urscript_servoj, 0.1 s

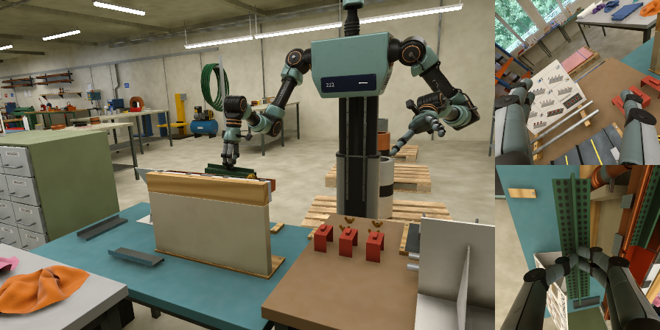R joints 20 19 98 16 -106 -2, 541 -351 318, 19 -6 -98, 98 6 19, 0, tips 0 -8 144, 12 7 146, -12 7 146. L joints -15 35 130 17 -42 76, 536 287 426, 91 -14 -39, -34 -79 -52, 126, tips 0 75 145, 12 -74 147, -12 -74 147. Torso joints 877. Base. Camera 1598 338 614, -84 -49 -23, -49 87 -6
servoj([0.3411, 0.3288, 1.7074, 0.2753, -1.8485, -0.0307]) # right
rq_move(255) # right
set_thumb([0.000, -0.008, 0.144]) # right
set_index([0.012, 0.007, 0.146]) # right
set_middle([-0.012, 0.007, 0.146]) # right
servoj([-0.2669, 0.6188, 2.2641, 0.2899, -0.7415, 1.3251]) # left
rq_move(0) # left
set_thumb([0.000, 0.075, 0.145]) # left
set_index([0.012, -0.074, 0.147]) # left
set_middle([-0.012, -0.074, 0.147]) # left
set_torso([0.877])
set_base([0.000, 0.000, 0.0000])

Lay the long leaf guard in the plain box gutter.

servoj([0.4842, 0.3886, 1.6180, 0.3207, -1.9040, -0.0982]) # right
set_thumb([0.000, 0.014, 0.132]) # right
set_index([0.012, -0.011, 0.137]) # right
set_middle([-0.012, -0.011, 0.137]) # right
servoj([-0.2650, 0.6163, 2.2630, 0.2912, -0.7434, 1.3218]) # left
set_base([0.000, 0.000, 0.0002])
